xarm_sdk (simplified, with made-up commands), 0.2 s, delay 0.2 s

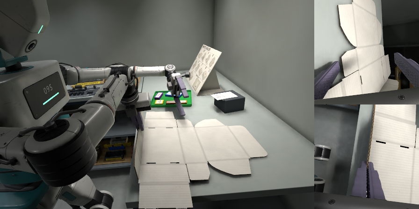R 417 64 87, 6 38 -92, 100 0 7, 3. L 620 228 88, 16 -88 -44, 7 -43 90, 127. Base. Camera 509 -562 467, -2 91 -42, 100 -2 -10
right.set_servo_cartesian([416.8, 63.6, 86.6, 175.9, -22.1, 91.3])
right.set_gripper_position(17)
left.set_servo_cartesian([620.0, 228.1, 87.9, 116.1, -0.1, 9.9])
left.set_gripper_position(844)
base.move(0.0, 0.0, 0.0)

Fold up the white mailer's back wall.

right.set_servo_cartesian([410.4, 63.5, 137.3, 169.3, -21.7, 94.1])
right.set_gripper_position(2)
left.set_servo_cartesian([624.6, 195.0, 86.0, 114.1, -0.1, 10.3])
